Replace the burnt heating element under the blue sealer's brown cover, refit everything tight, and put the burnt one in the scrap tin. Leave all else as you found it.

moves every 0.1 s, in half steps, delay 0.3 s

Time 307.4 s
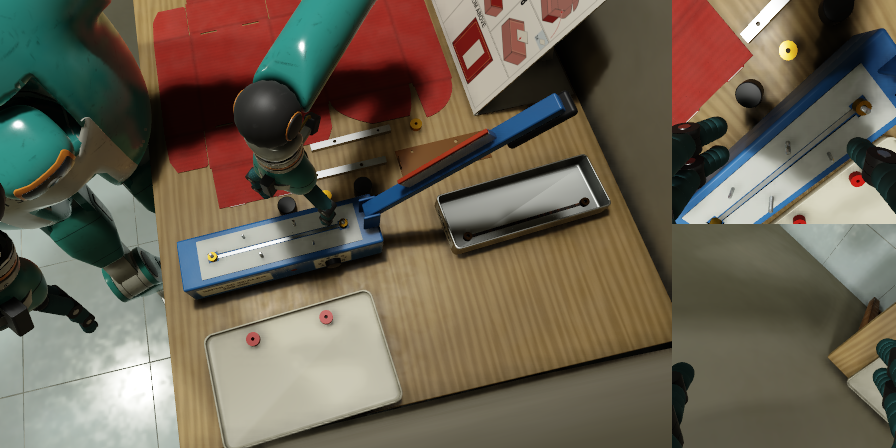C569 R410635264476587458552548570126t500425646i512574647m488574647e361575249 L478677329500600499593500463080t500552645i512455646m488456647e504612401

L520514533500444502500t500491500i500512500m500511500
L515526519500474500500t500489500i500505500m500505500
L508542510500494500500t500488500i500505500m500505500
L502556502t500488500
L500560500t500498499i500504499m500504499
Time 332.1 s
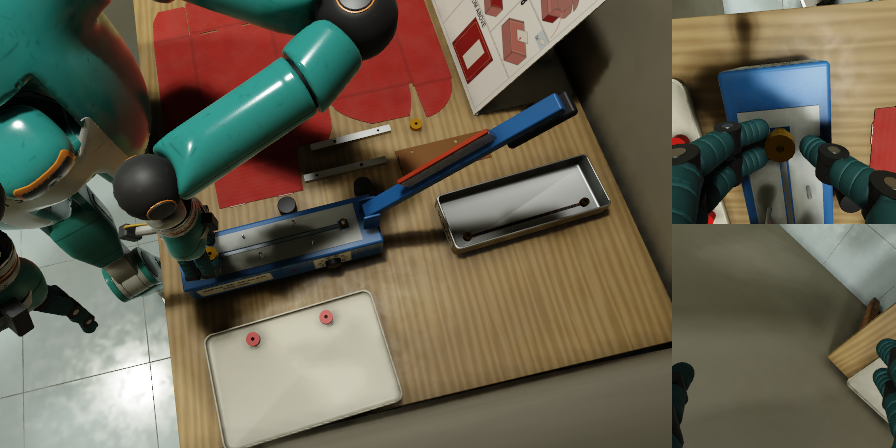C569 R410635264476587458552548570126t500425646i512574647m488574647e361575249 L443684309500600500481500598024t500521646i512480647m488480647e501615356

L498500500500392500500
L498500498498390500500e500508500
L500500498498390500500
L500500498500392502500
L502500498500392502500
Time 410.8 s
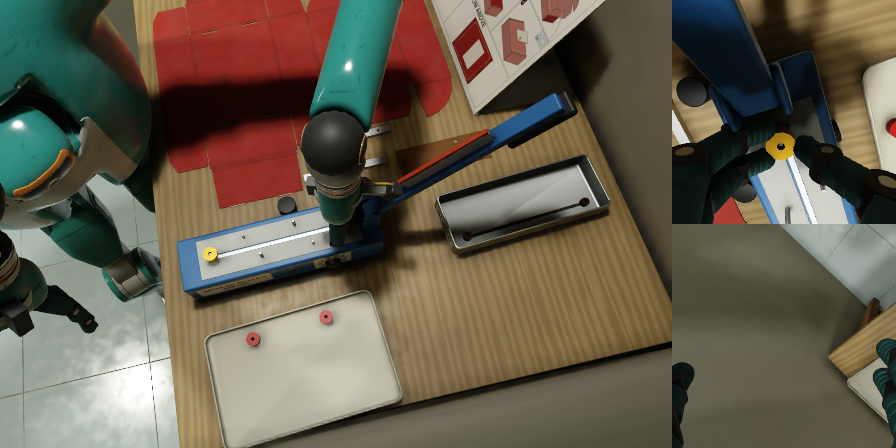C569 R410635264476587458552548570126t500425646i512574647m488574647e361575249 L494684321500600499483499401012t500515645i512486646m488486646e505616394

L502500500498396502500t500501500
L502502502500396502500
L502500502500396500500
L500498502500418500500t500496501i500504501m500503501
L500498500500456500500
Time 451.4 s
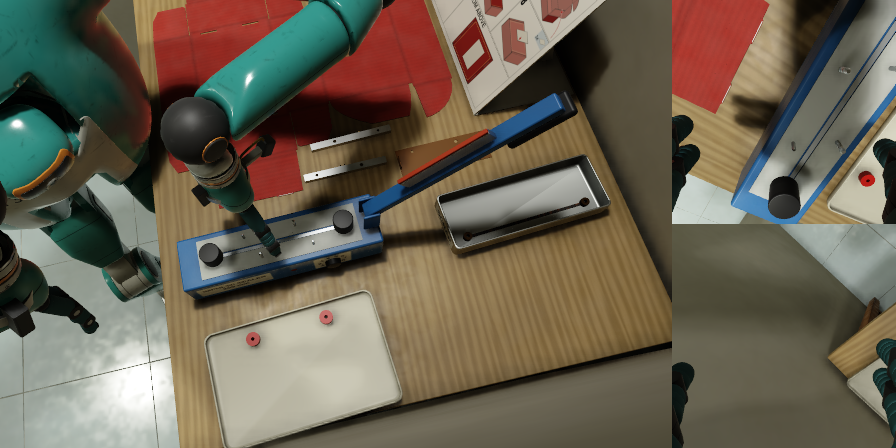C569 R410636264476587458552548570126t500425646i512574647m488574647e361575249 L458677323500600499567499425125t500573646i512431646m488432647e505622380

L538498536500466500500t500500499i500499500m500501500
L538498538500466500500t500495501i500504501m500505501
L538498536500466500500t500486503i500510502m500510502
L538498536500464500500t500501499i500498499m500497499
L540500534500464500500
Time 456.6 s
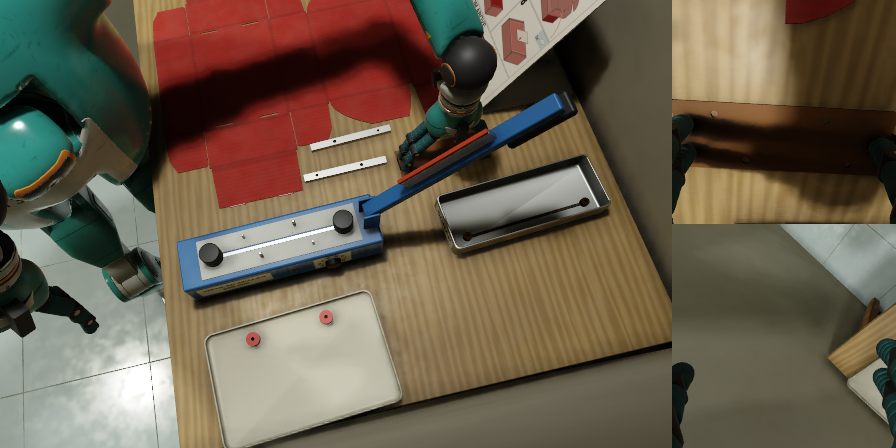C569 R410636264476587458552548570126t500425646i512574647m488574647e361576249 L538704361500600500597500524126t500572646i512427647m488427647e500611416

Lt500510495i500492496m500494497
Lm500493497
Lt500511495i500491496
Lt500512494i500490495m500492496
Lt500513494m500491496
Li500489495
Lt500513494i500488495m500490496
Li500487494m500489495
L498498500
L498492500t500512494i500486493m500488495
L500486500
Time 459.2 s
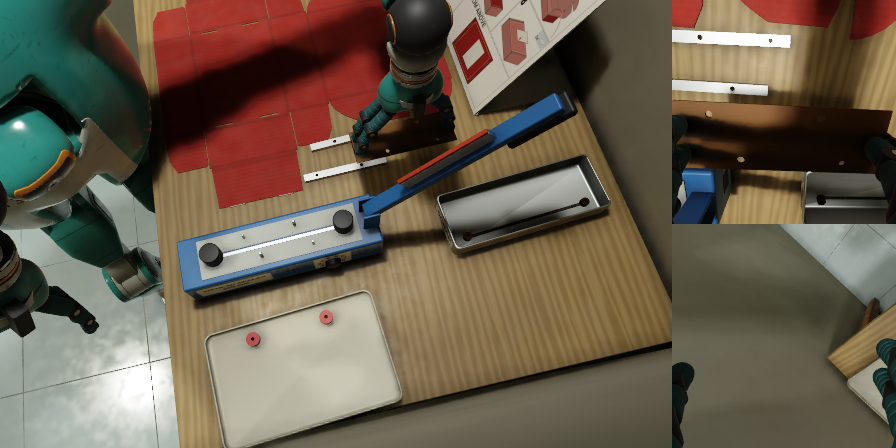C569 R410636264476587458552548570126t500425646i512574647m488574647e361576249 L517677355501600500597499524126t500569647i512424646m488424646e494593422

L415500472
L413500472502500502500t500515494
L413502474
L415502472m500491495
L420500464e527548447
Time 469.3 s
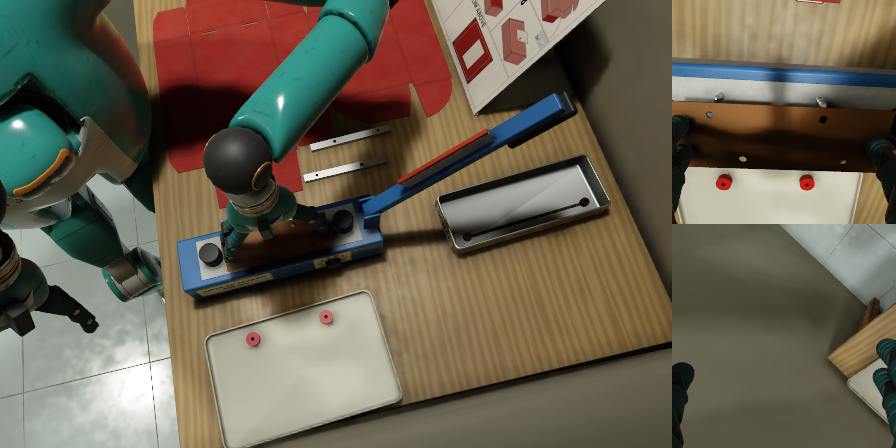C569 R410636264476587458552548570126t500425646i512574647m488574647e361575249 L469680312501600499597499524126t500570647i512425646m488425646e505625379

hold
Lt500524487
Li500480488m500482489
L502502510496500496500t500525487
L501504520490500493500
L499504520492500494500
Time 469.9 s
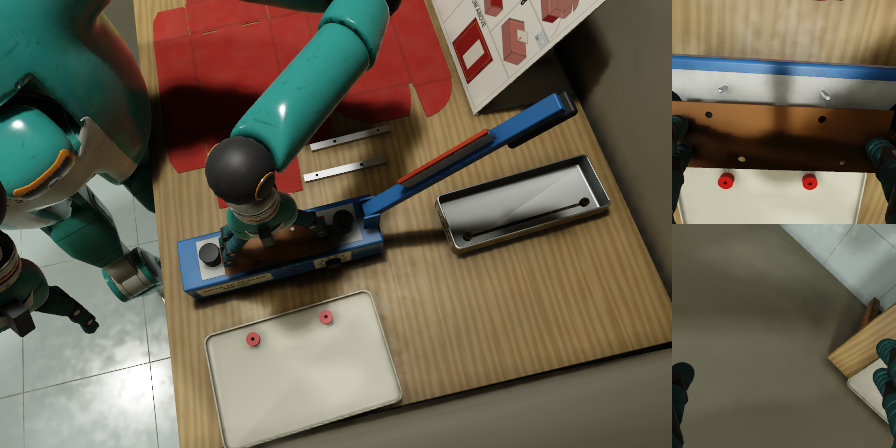C569 R410636264476587458552548570126t500425646i512574647m488574647e361575249 L469680311500600500597500524126t500569647i512424646m488424646e505625377

L499504514
Lt500524488i500479489
L500502500
Lt500524489m500482491
hold
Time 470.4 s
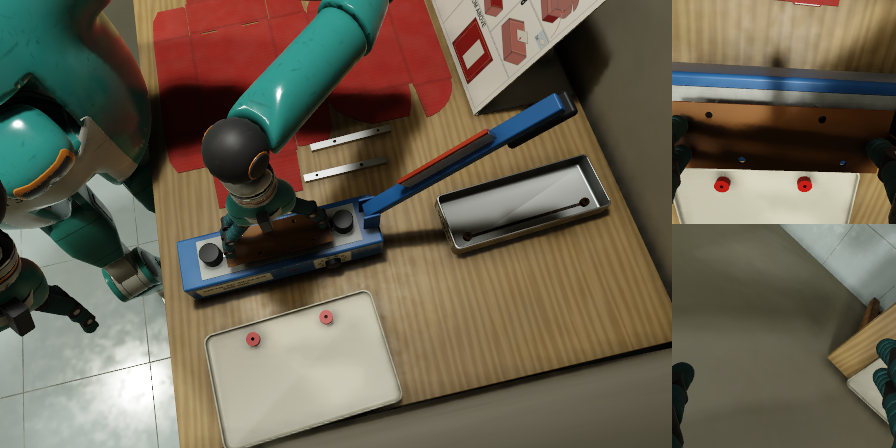C569 R410636264476587458552548570126t500425646i512574647m488574647e361575249 L469681315503600495597498524126t500569646i512424645m488424645e505624383

hold
L498500502
Li500481489
Lt500525487
Lt500526487m500484491
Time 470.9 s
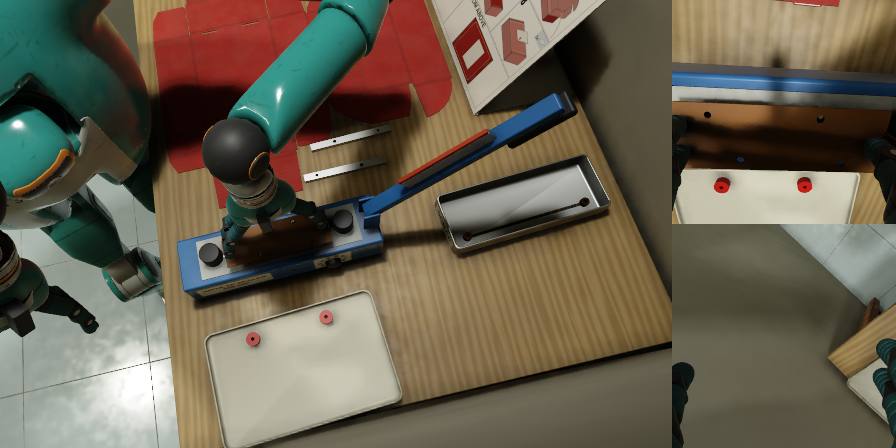C569 R410636264476587458552548570126t500425646i512574647m488574647e361575249 L469681315503600495597498524126t500568647i512423646m488423645e505625382

hold
Lt500527486
Li500481489
hold
L502502500
Lt500526486
L500504500
L500504500t500527486
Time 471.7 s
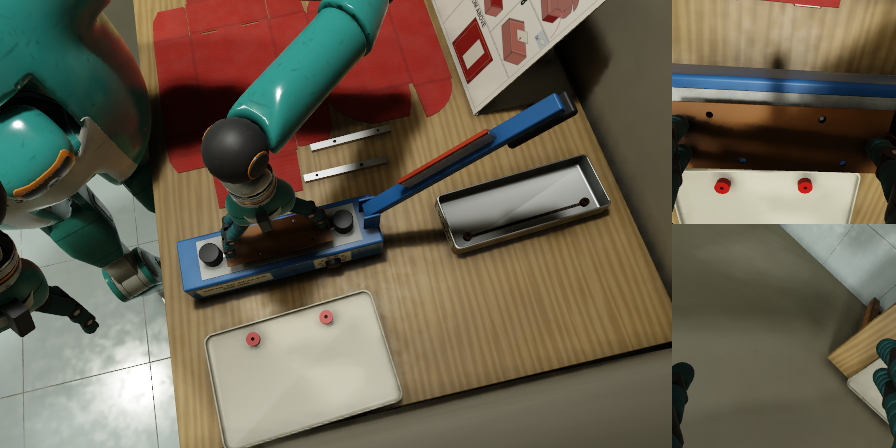C569 R410636264476587458552548570126t500425646i512574647m488574647e361575249 L469681315503600495597498524126t500570647i512425646m488425646e505625383

L500506500i500480488
L502508500m500482491
L502510500t500527485i500479488
L502510500m500482490
L500512500t500528484m500482490
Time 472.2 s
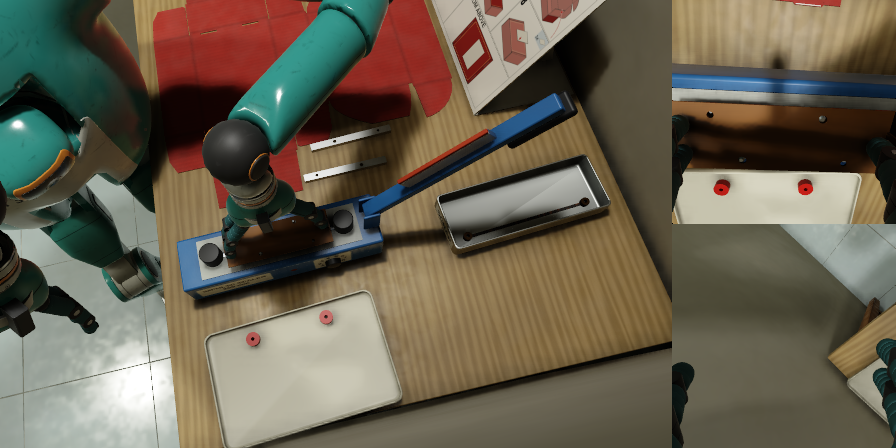C569 R410636264476587458552548570126t500425646i512574647m488574647e361575249 L469682315503600495597498524126t500570647i512425646m488425646e505625383

L500500500
Lt500529484m500482490
hold
hold
hold
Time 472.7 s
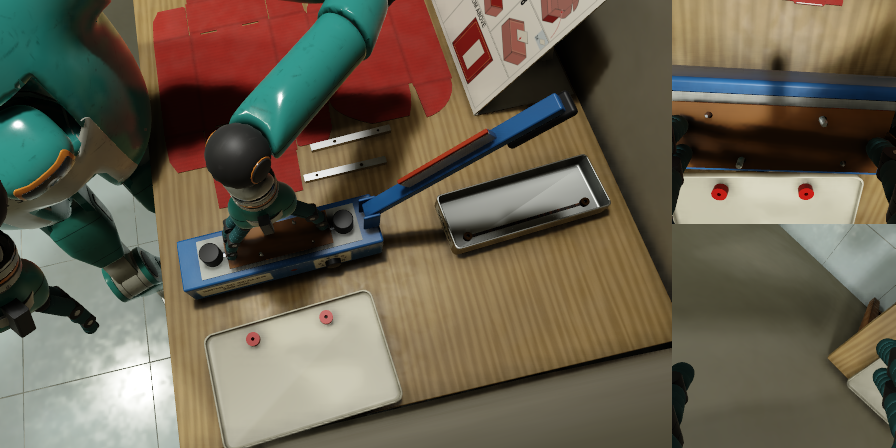C569 R410636264476587458552548570126t500425646i512574647m488574647e361575249 L469683315503600496597498524126t500570647i512425645m488425646e505626383

Lm500481489
Lt500529484i500479488
hold
hold
Li500478488
hold
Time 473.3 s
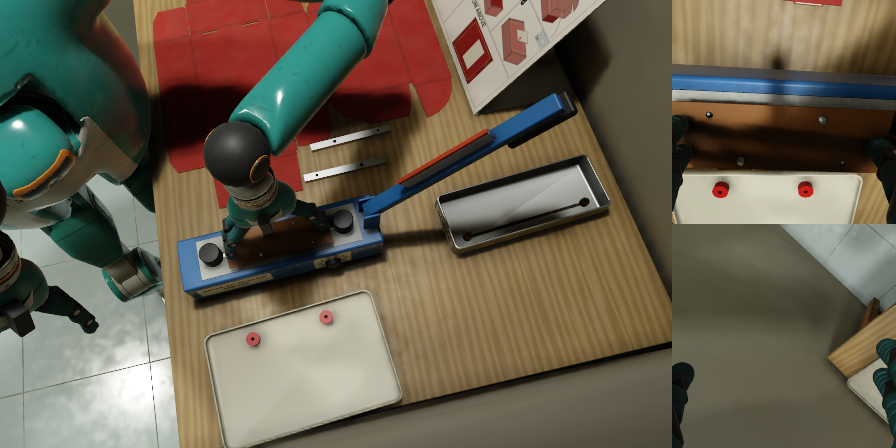C569 R410636264476587458552548570126t500425646i512574647m488574647e361575249 L469683315503600495597498524126t500570647i512425645m488425646e505626383

L500504500
L500506500
L500508500m500480489
L500510500
L500512500
L500512500
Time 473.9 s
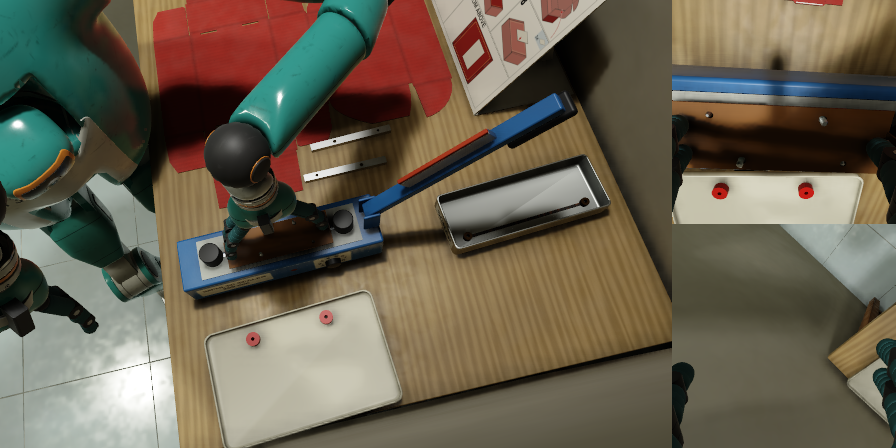C569 R410636264476587458552548570126t500425646i512574647m488574647e361575249 L469683315503600495597498524126t500570647i512425646m488425646e505626383

L500508500
hold
L500504500500500498500
Li500478487
L500500500500500500500m500480489
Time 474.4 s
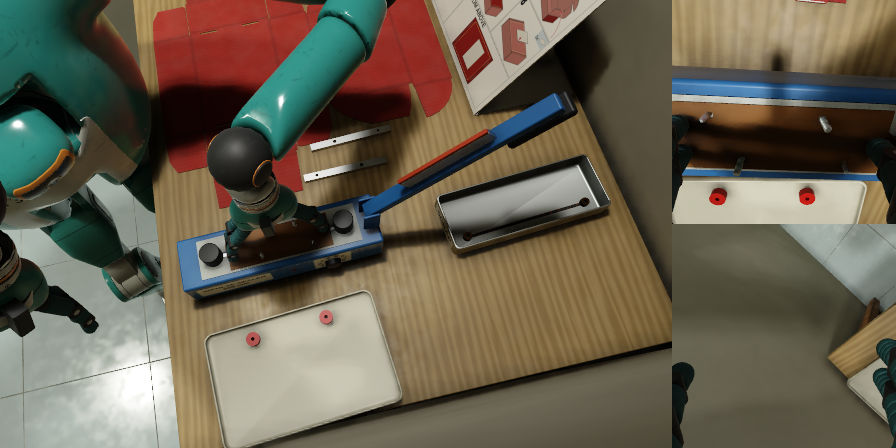C569 R410636264476587458552548570126t500425646i512574647m488574647e361575249 L469686315503600495597498524126t500570647i512425646m488425646e505627383

hold
Li500477487
Lm500479488
hold
Li500477486
Lt500514494i500493495m500493496
L500502500500500498500t500502498i500503499m500501500
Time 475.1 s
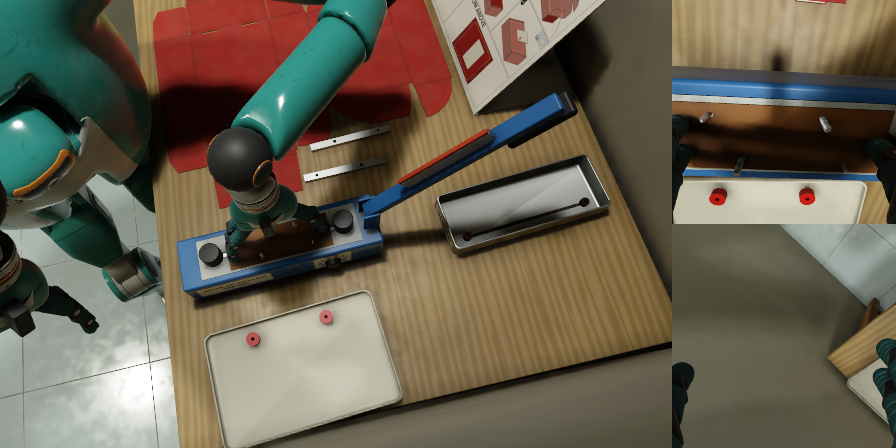C569 R410636264476587458552548570126t500425646i512574647m488574647e361575249 L469686315503600495597498524126t500570647i512424647m488425646e505627383

Lt500499499i500505500m500503501
Lt500498500i500507501m500507501
Lt500498500i500507501
Li500507501m500506500
Lt500499501i500505502m500501501
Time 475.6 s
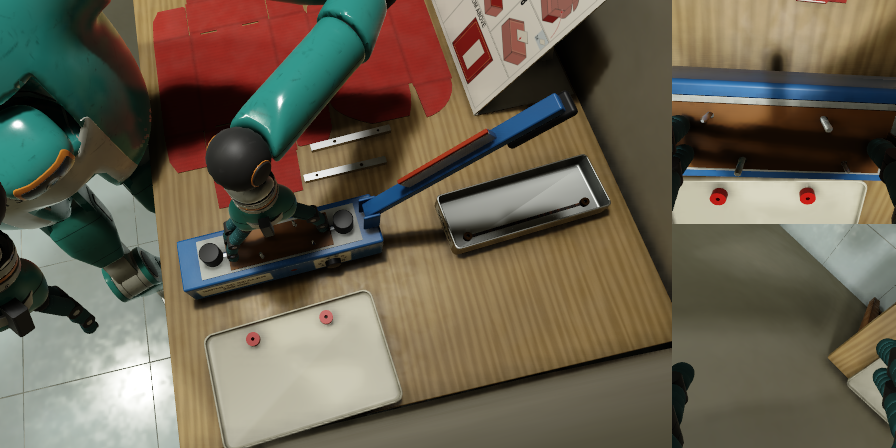C569 R410636264476587458552548570126t500425646i512574647m488574647e361575249 L469686315503600495597498524126t500570645i512426645m488426646e505627383

Lt500499501m500501501
Li500505502
L502500500t500498500
L502496500t500499500
Li500504501
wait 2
L500484504
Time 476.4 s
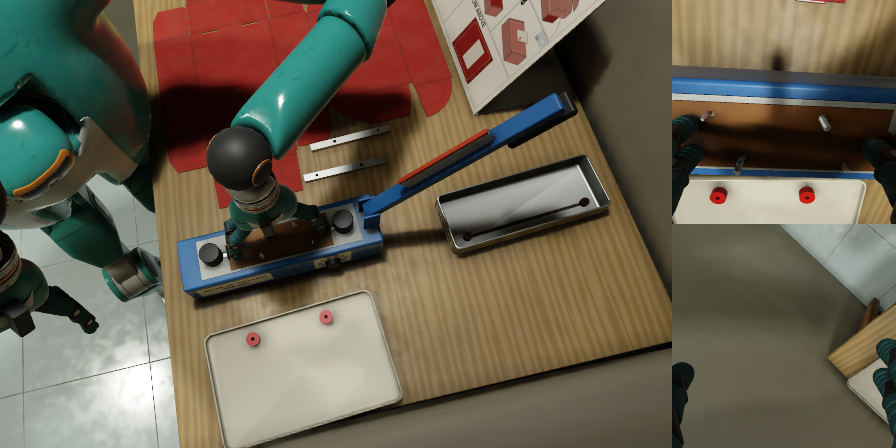C569 R410636264476587458552548570126t500425646i512574647m488574647e361575249 L469685315503600495597498524117t500566647i512433647m488433647e505627383

L504468508
L515466523
L524476539t500501499m500501499
L526488545t500500499i500501500m500500499
L524496537t500499500m500499500
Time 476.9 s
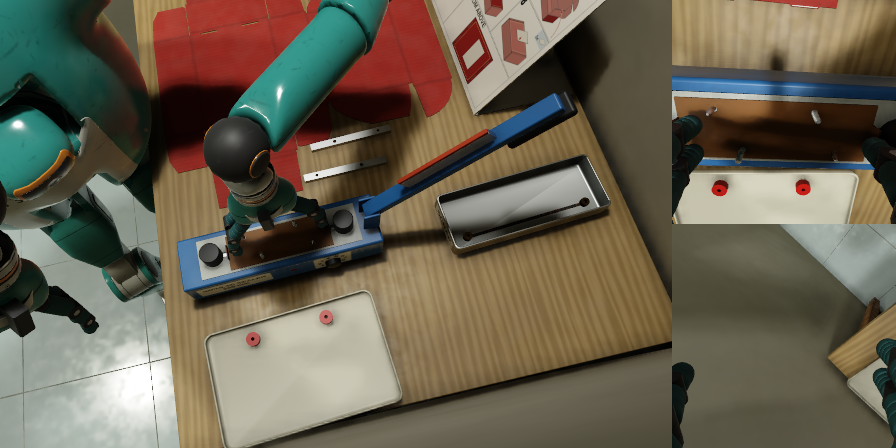C569 R410636264476587458552548570126t500425646i512574647m488574647e361575249 L470681316504600495597497524116t500566647i512434647m488433647e505625383

L515500521t500501500i500499500m500500499
Lm500501500
hold
L500502500
hold
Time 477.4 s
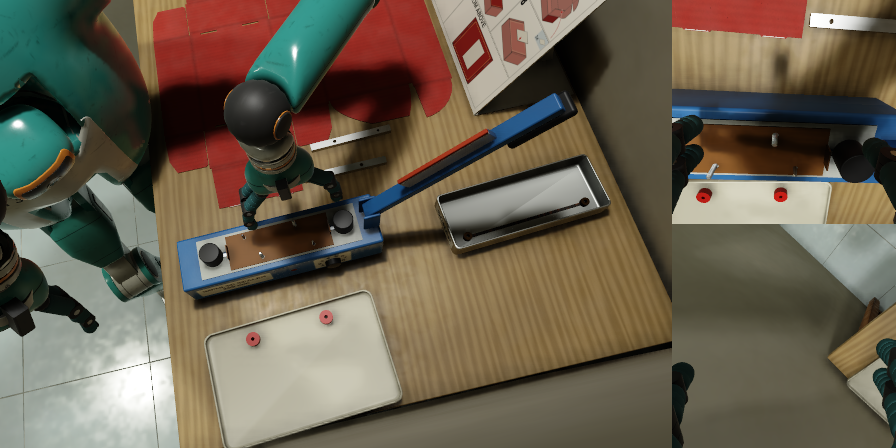C569 R410636264476587458552548570126t500425646i512574647m488574647e361575249 L476678325504600495597498524117t500567646i512433647m488434647e505618396

Lt500501500i500499500m500499500
Lt500503500i500497500m500496500
Lt500502501i500495500m500498501
Lt500504501i500494500m500498501
Lm500497500
Lt500503500m500496500
Lt500502499
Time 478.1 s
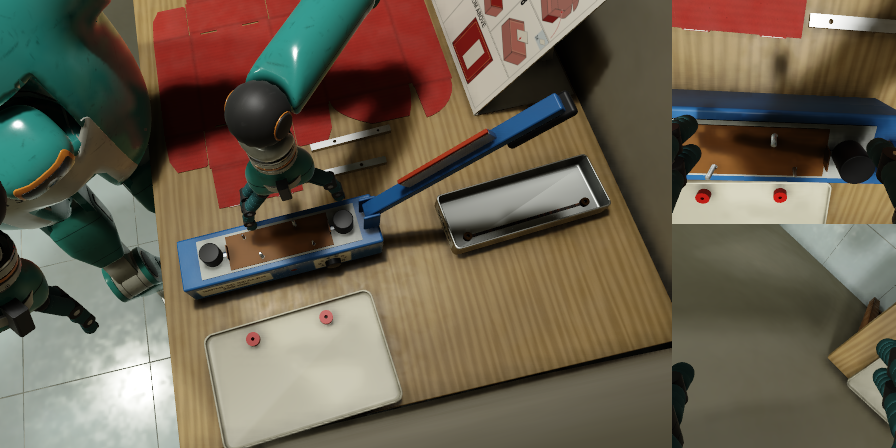C569 R410636264476587458552548570126t500425646i512574647m488574647e361575249 L476678325504600495597497524123t500570646i512430647m488430647e505618396

Lt500502499
L500498502t500497499i500505500m500504500
L509496512t500489500i500513500m500512500
L517494525t500489499
L524496539500506500500t500490499i500510499m500510499
L530498549500516502500t500493499i500510499m500510499
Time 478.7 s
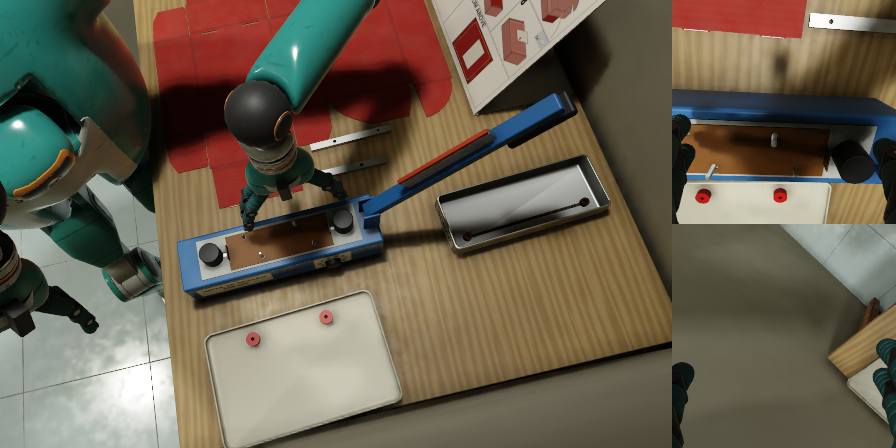C569 R410636264476587458552548570126t500425646i512574647m488574647e361575249 L476678325504600495597497524126t500574646i512427647m488427647e505618396

L539498558502542502500t500494500i500511500m500510500
L543500566502568504500t500494500i500512500m500511500
L548502570504582504500t500494500i500512497m500512498
L548508570504586504500t500493500i500512493m500511495
L541530560506588504500t500492500i500513486m500512488
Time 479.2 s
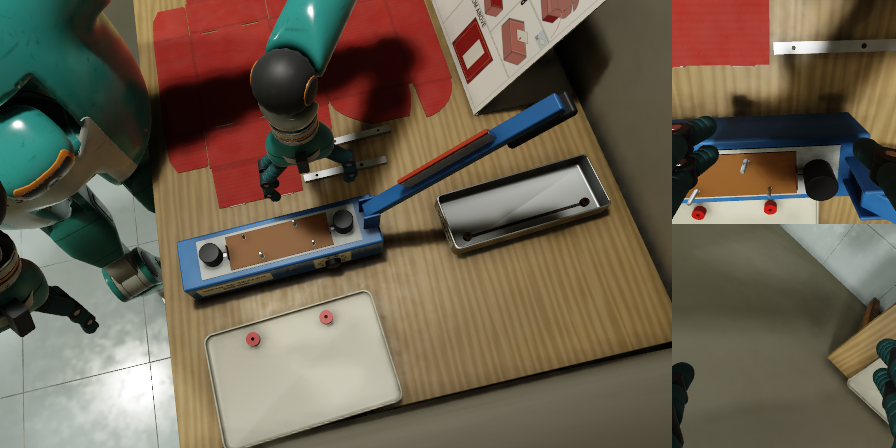C569 R410636264476587458552548570126t500425646i512574647m488574647e361575249 L484677338502600496600499502093t500557645i512448647m488447647e500604414

L532554544506588502500t500491498i500512487m500513486
L519570525506584502500t500491495i500511492m500511490
L506572510506576500500t500491491i500510497m500510495
L500564500506564500500t500489488i500510499m500509498
L500552498506554500500t500489489i500506499m500508499e515544479
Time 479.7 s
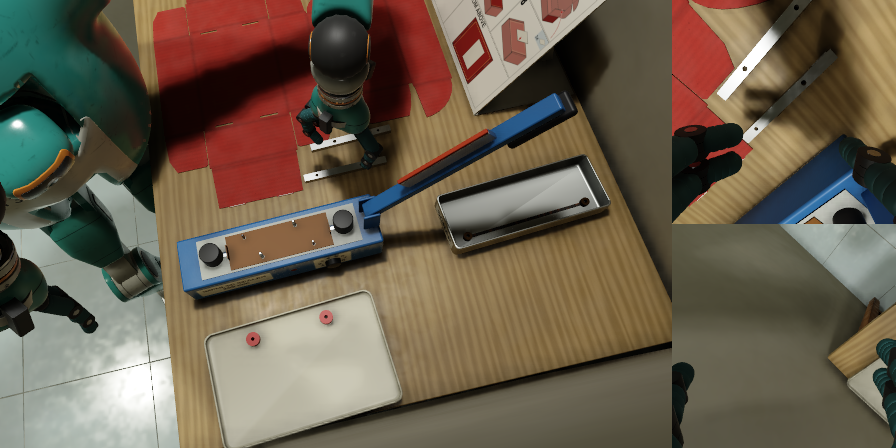C569 R410636264476587458552548570126t500425646i512574647m488574647e361575249 L494684353496600500577503436064t500547645i512467634m488466636e495596421

L500540498504540498500t500491493i500506500
L500526498502528498500t500493497i500505500m500505500
L500516500500514500500t500495499m500504500
Lt500495500
L500500500t500493500
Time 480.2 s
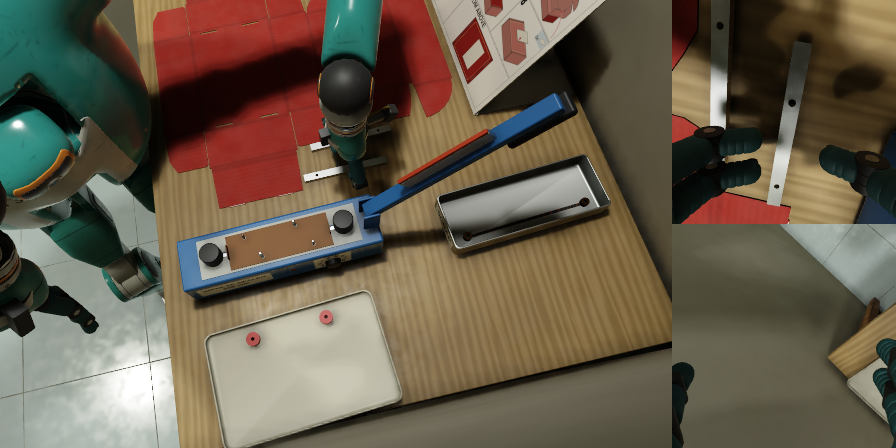C569 R410636264476587458552548570126t500425646i512574647m488574647e361575249 L495700354498600507529507404033t500529630i512480631m488479630e499609417

hold
Lt500495500
L500504500500502500500t500499499i500501499m500502499
L502508502t500499500i500499500m500500501
L502510504502502500500t500499500m500500501
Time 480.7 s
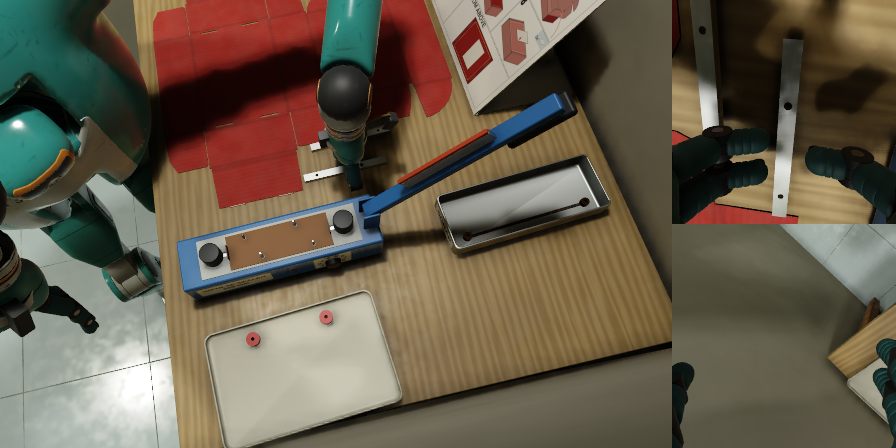C569 R410636264476587458552548570126t500425646i512574647m488574647e361575249 L495701354498600507525507403022t500521629i512483631m488482630e499610417

L502512502i500499500m500499500
L500512502
L500512502
L500512500
L500512500
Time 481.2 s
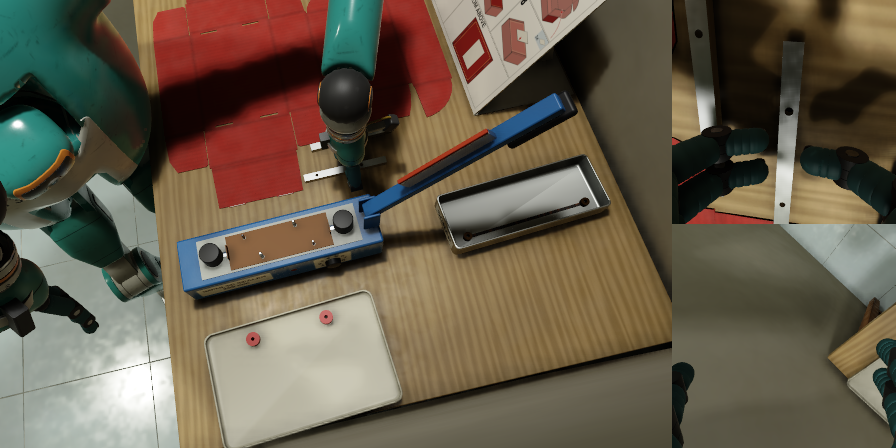C569 R410636264476587458552548570126t500425646i512574647m488574647e361575249 L496703354498600508523508403020t500519629i512482631m488483631e500611416

L500512500
L500512500
L500510500
L500510500
L500512500
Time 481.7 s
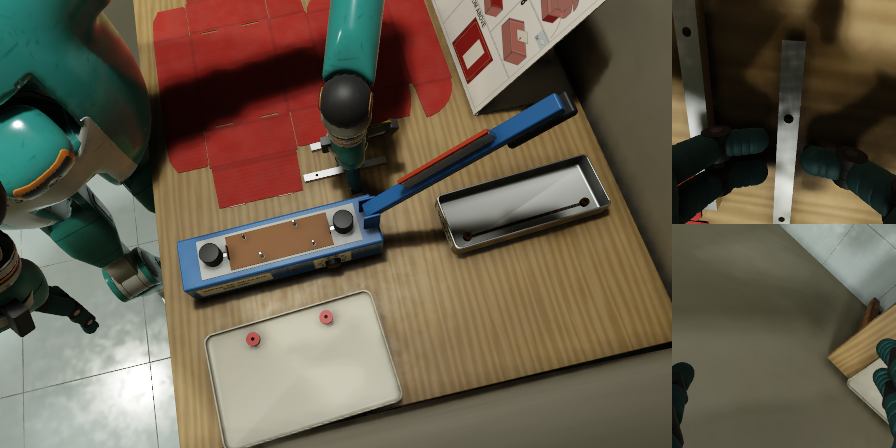C569 R410636264476587458552548570126t500425646i512574647m488574647e361575249 L496707354498600508523508403020t500519629i512482631m488482630e500613416

L500498502
Lt500502502
Lt500501502
hold
hold
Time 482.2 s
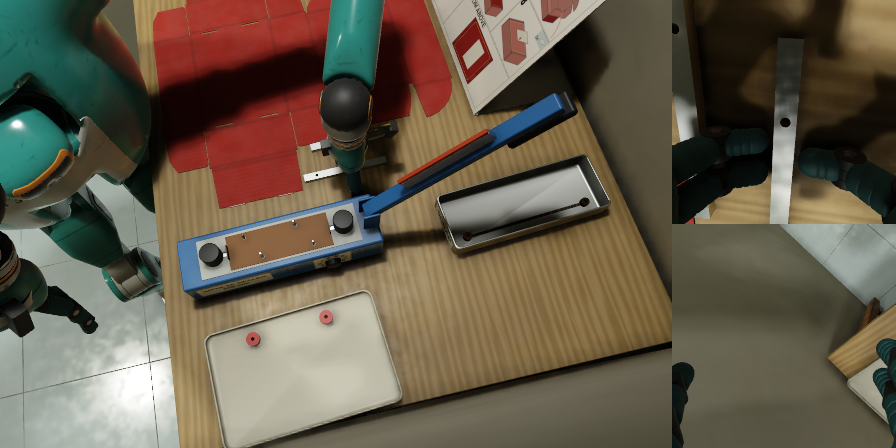C569 R410636264476587458552548570126t500425646i512574647m488574647e361575249 L496708354498600508523508403019t500518629i512482630m488482630e500614416

hold
Lt500496500i500505500m500504500
hold
Lt500496500i500505500m500505500
Lt500497500i500505500m500505500
Lt500502500i500500501m500505500
Lt500500499i500501499m500501499
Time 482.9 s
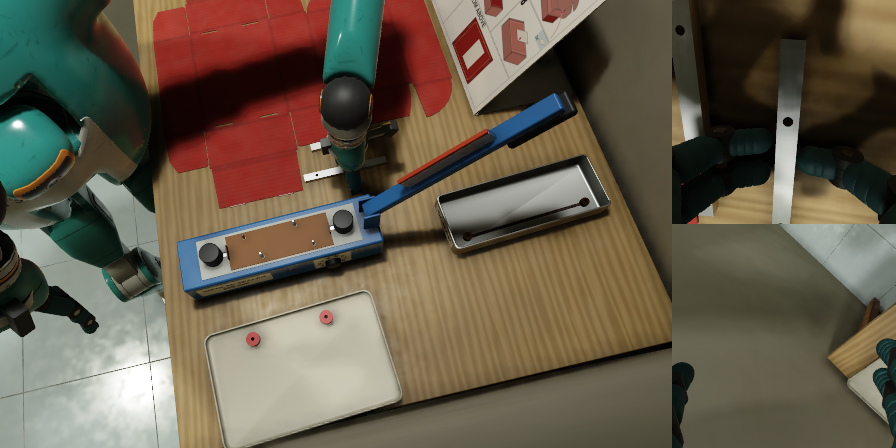C569 R410636264476587458552548570126t500425646i512574647m488574647e361575249 L496708354498600508523508403012t500515629i512486630m488485630e500614416

L500502500t500496497i500503497m500502498
Lt500492495i500506496m500504497
hold
Lt500493497i500506498m500505498
hold
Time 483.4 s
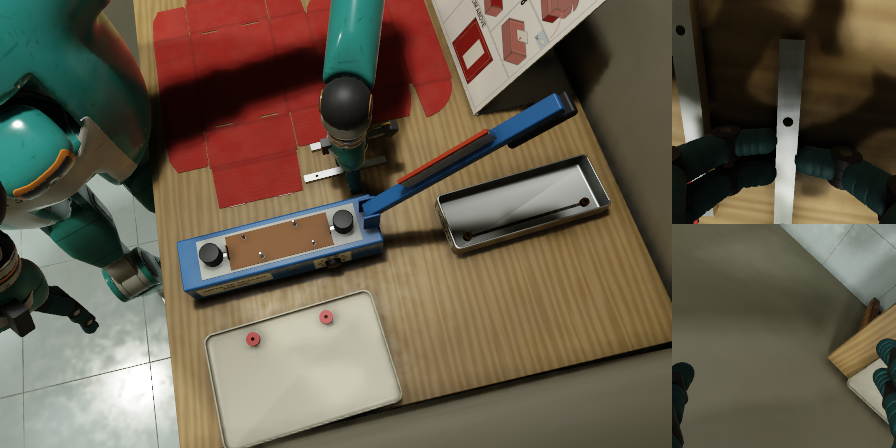C569 R410636264476587458552548570126t500425646i512574647m488574647e361575249 L496708354498600508523508403010t500515629i512488630m488488630e500614416

Lt500493497
Lm500506497
hold
L500496500
L500492500
